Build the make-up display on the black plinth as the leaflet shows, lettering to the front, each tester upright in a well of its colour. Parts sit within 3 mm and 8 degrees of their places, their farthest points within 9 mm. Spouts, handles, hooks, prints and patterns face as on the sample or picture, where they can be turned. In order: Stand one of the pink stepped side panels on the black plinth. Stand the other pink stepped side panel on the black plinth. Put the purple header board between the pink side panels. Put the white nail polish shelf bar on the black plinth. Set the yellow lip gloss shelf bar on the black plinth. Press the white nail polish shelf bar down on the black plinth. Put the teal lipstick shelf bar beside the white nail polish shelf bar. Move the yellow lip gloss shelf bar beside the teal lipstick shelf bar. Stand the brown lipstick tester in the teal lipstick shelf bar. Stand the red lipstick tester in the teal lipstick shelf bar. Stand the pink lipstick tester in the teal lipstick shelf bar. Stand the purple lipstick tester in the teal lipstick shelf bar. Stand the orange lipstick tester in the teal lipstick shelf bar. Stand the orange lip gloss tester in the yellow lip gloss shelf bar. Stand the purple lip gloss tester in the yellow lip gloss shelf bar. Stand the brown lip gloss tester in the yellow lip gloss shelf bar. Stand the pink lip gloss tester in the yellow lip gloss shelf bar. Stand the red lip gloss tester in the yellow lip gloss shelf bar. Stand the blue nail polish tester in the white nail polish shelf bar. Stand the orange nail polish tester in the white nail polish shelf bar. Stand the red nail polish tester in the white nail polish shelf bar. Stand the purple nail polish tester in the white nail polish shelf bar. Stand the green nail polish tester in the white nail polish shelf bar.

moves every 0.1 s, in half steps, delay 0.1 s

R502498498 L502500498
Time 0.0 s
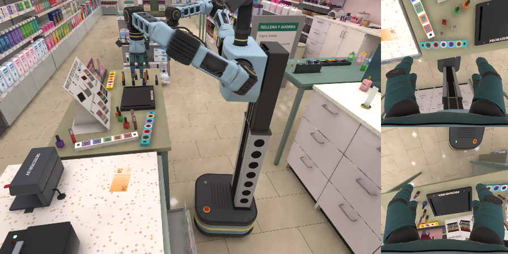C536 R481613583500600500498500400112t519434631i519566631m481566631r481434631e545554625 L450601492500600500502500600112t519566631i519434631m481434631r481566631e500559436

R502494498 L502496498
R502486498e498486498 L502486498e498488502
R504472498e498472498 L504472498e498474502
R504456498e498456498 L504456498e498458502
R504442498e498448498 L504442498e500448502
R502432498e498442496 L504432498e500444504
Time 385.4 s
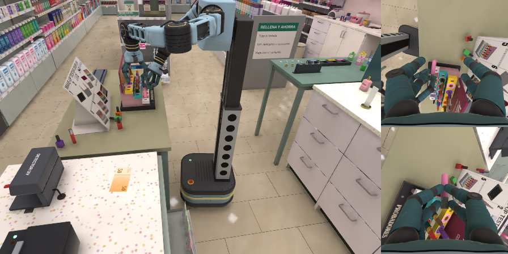C536 R447640533456580459447440440000t518493630i519506630m481515631r481486631e473595632 L440618508500600500405500469069t518543631i519457631m481457631r481542631e495557455

R467464529533474529500
R465464529535474527500
R465464531535474527500
R465466531535472527500
R463470531537472525500
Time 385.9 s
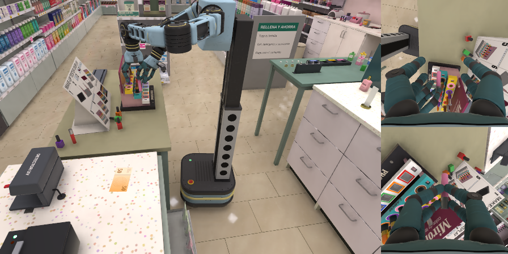C536 R440632539447579469472449418000t518493630i519506630m481515631r481486631e467586633 L440618508500600500405500469069t518543631i519457631m481457631r481542631e495557455

R461472531537474525500e478448501
R459474533539474525500
R459482531539474523500
R457492532539474523500
R459504527539476521500
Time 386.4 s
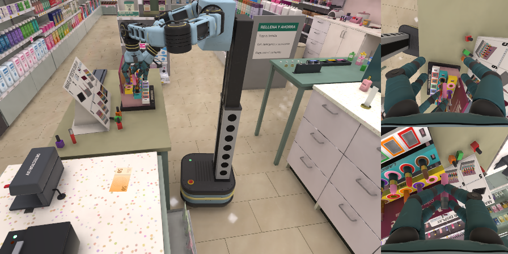C536 R430627546438575479500473404000t518493630i519506630m481515631r481486631e462575633 L440618508500600500405500469069t518543631i519457631m481457631r481542631e495557455

R463518521537478519500
R470524513533480517500
R478526507524484513500
R488520502516490509500
hold
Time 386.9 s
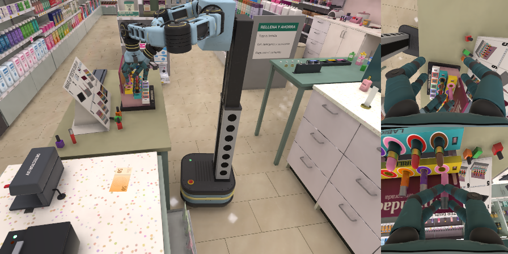C536 R423630549432572486515495401000t518493630i519506630m481515631r481486631e462572631 L440618508500600500405500469069t518543631i519457631m481457631r481542631e495557455

hold
hold
hold
R502506502502500500500
R502510502504500502500
R502510504
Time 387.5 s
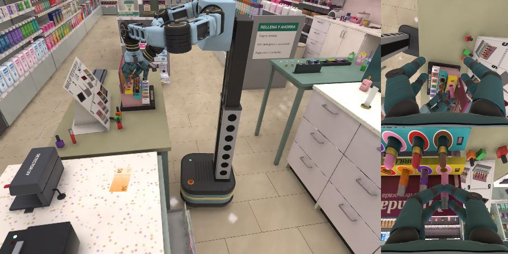C536 R422632549431571487517499401000t518493630i519506630m481515631r481486631e462573630 L440618508500600500405500469069t518543631i519457631m481457631r481542631e495557455

R502506504
hold
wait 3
R502500502
hold
R502506502
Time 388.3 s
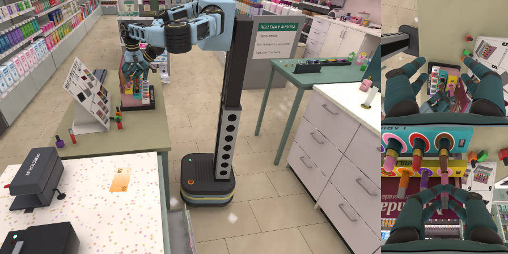C536 R422634549430571489517501401000t518493630i519506630m481515631r481486631e462573629 L440618508500600500405500469069t518543631i519457631m481457631r481542631e495557455

R502510504
R502512504
R502512502
R502512502
R502514502
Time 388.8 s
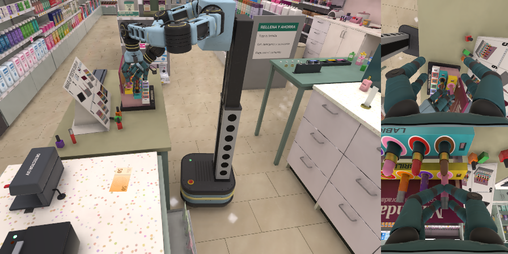C536 R422636549430571489517501401000t518493630i519506630m481515631r481486631e462574629 L440618508500600500405500469069t518543631i519457631m481457631r481542631e495557455

R502514502
R502512502
R504508502
hold
hold
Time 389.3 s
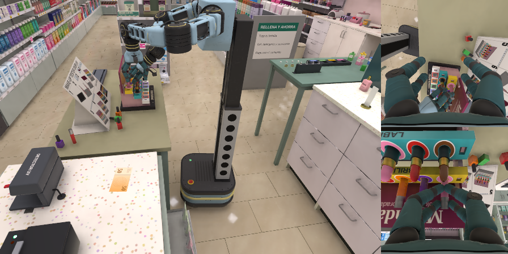C536 R422639549430571489517501401000t518493630i519506630m481515631r481486631e463576628 L440618508500600500405500469069t518543631i519457631m481457631r481542631e495557455

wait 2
Rt500498501i500501500m500497499r500503499
R502496502t500492501i500508501m500502500r500498500
Rt500488501i500513501m500505500r500495500
Rm500505500r500495500
R502496504t500494500i500508500m500504500
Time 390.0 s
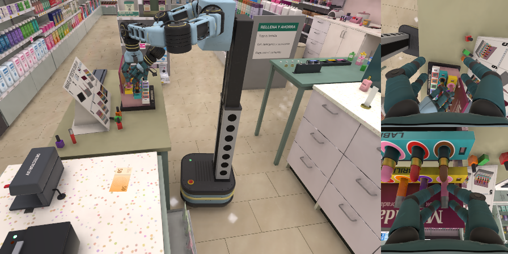C536 R422638549430571489517501401014t518484631i519514631m481517631r481483631e463576628 L440618508500600500405500469069t518543631i519457631m481457631r481542631e495557455

R502486504
R504470506t500499500
R517450515e491470516
R529438533
R536448565
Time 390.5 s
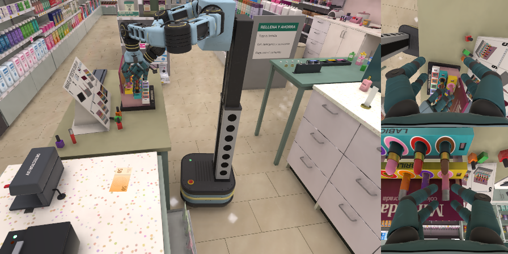C536 R424633550430571488517501402023t518480631i519520631m481520631r481480631e462574630 L440618508500600501405500469069t518543631i519457631m481457631r481542631e495557455

R537470595
R532492619
R527506631
R525514633e530488617
R525516633e540486617
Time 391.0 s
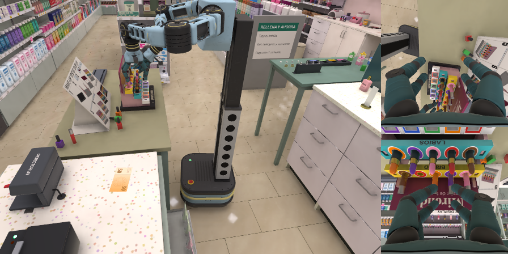C536 R430629570430571488518501402023t518480631i519520631m481520631r481480631e463569648 L440617508500600501405500469069t518543631i519457631m481457631r481542631e495557455

R524516625e546482612
R522514617
R517512595
R512508570
R507506542
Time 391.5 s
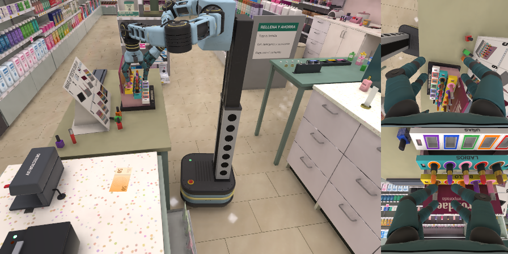C536 R434632593430570488518501402023t518480631i519520631m481520631r481480631e472566670 L440617508500600501405500469069t518543631i519457631m481457631r481542631e496556455

hold
hold
hold
hold
hold
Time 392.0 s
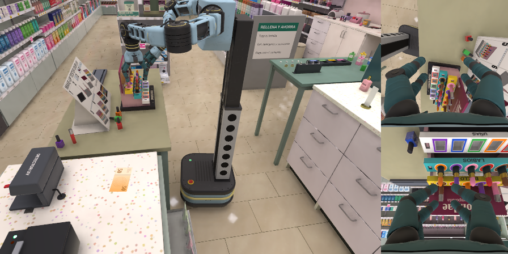C536 R434633597430571489517501402023t518480631i519520631m481520631r481480631e475566674 L440618508500600500405500469069t518543631i519457631m481457631r481542631e495556455

B502502496
B506509484
B512519467
B519528451
B524534440
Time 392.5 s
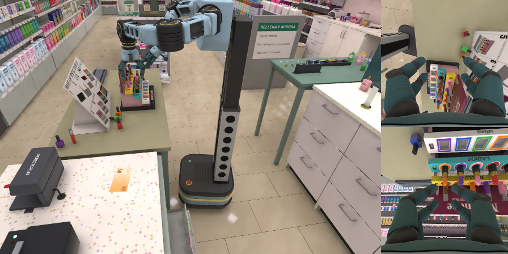C536 R433632600429570493511501401023t518480631i519520631m481520631r481480631e478566674 L433617511500600500403500475069t518543631i519457631m481457631r481542631e487556454

B527537434
B527537433
B525535437
R508498506 B521530446
B516522460
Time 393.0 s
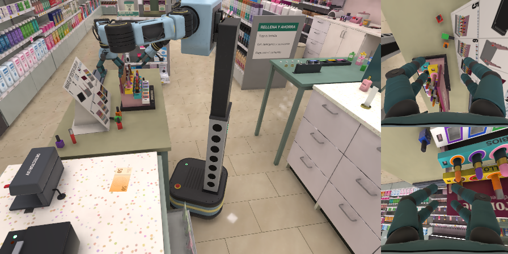C536 R427633606430571510487501401023t518480631i519520631m481520631r481480631e489566669 L406618520501600501400501499069t518543631i519457631m481457631r481542631e447557453

R508498504500500500500 B510513476
hold
hold
hold
R504498500
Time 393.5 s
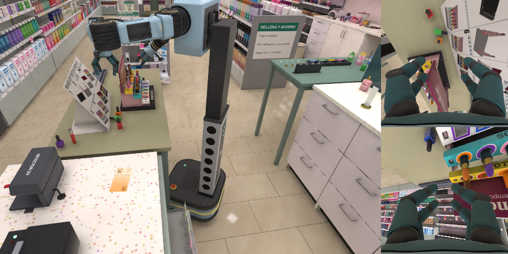C536 R426633609431571514481501402023t518480631i519520631m481520631r481480631e492566667 L400617524500600500400500505069t518543631i519457631m481457631r481542631e433556455

hold
hold
R500494500502496496500 L499492484500494500500t500491500i500509500m500509500r500491500
R504490504504492492500 L503482468500488500500t500488500i500512500m500512500r500488500
R506496514506484486500 L502474438500478500500t500488500i500512500m500512500r500488500
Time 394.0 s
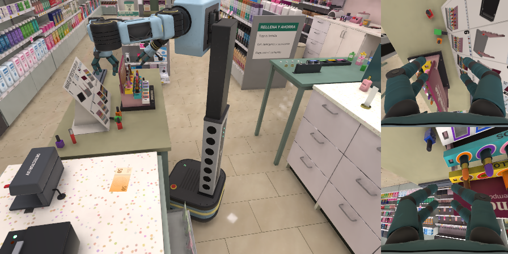C536 R426632609432572514482502402023t518480631i519520631m481520631r481480631e492565667 L400617523500600500400500503062t518539631i519460631m481461631r481539631e433556454

R507510522507478482500 L499474412500468500500t500488500i500512500m500512500r500488500
R505524530509474478500 L492484388500460500500t500489500i500512500m500512500r500488500
R503534532511470476500 L486498374500456500500t500496499i500506499m500506499r500494499
R503538532509468474500 L482516371498454500500t500496500i500504500m500504500r500496500
R505540532509466474500 L478530371498452500500t500496499i500505499m500505499r500494499
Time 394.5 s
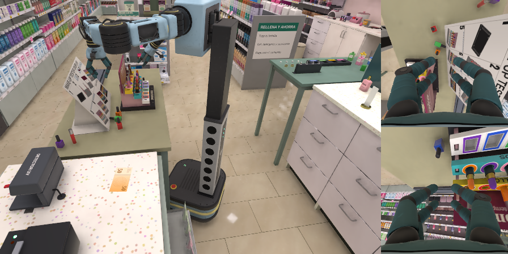C536 R427636614440580508499509400023t518480631i519520631m481520631r481480631e495561669 L398614503500600501402500479032t518524631i519476631m481476631r481524631e444555444

R505540530507464474500 L476538373498452500500t500490498i500512497m500513497r500487497
R505540532507464476500 L476544375498452500500t500498499i500504499m500504499r500496499
R505542530505464476500 L474544375498454500500t500502501i500499501m500499501r500502501
R505542530503462476500 L472546375498454500500
R505544526503462476500e492498496 L468544375498454500500m500496501r500504501
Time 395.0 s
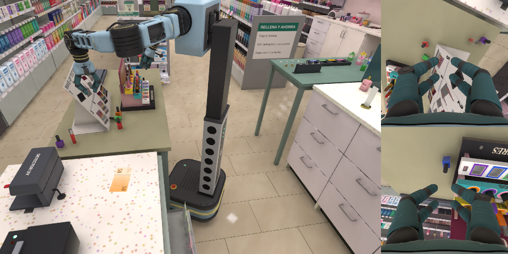C536 R428645620455589499526512404023t518480631i519520631m481520631r481480631e497558670 L392622477501600501415501448023t518520631i519481630m481481630r481519630e455555436

R503544522501462478500e494512496 L464544377498452502500
R503546516501462480500e488520492 L458550387498452502500
R500548514499460480500e482520489 L453562404498454502500
R502548510497462482500 L448584438498454500500
R500544508497464484500 L447600472498454500500
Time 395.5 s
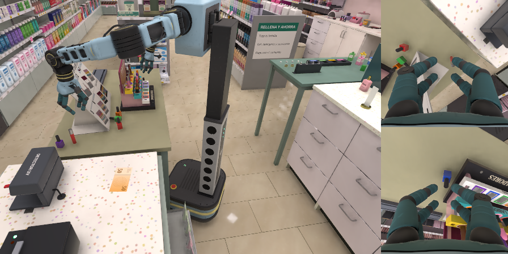C536 R428656623473595488555505417023t518480631i519520631m481520631r481480631e494560668 L382635453501600501439501421026t518521631i519479631m481478631r481521631e454557437

R500536504498470488500 L450608506498456502500
R500526504498478492500 L457604526498458502500e428536557
L467584533498466502500
R504506502498494498500 L477560529498474502500
L489534520
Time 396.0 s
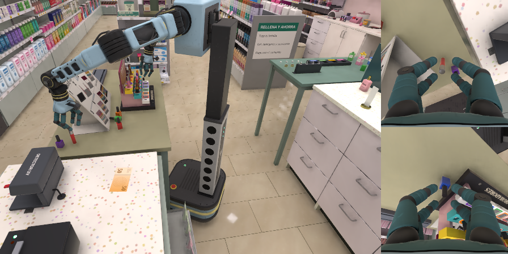C536 R428661624480597483566501425023t518480631i519520631m481520631r481480631e491562667 L374654455501600501461501408026t518521631i519479631m481478631r481521631e442563445

L496516512
hold
hold
hold
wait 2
R504500502
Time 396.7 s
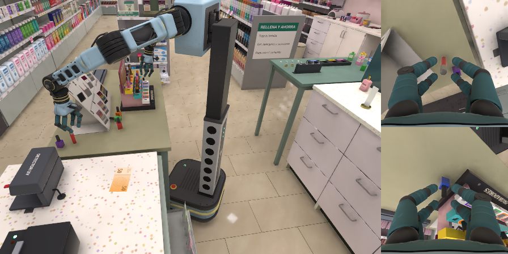C536 R428661624481597483567500426023t518480631i519520631m481520631r481480631e491562667 L373657456501600500465500406026t518521631i519479631m481478631r481521631e439565448

L504496504
hold
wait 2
L502510502500500502500
L502524502
R504498502 L502534502
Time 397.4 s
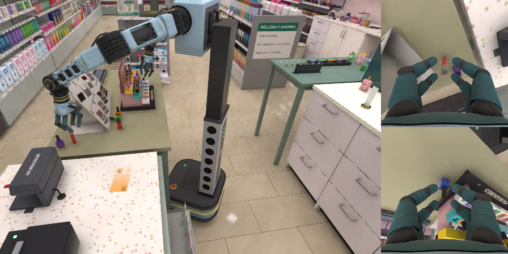C536 R428661624481597483567500426023t518480631i519520631m481520631r481480631e491562667 L373657457500600500465500406026t518521631i519479631m481478631r481521631e439565448

L502534500
L502526500
L504516500t500494500i500506500m500505500r500495500
hold
L504502502t500494500
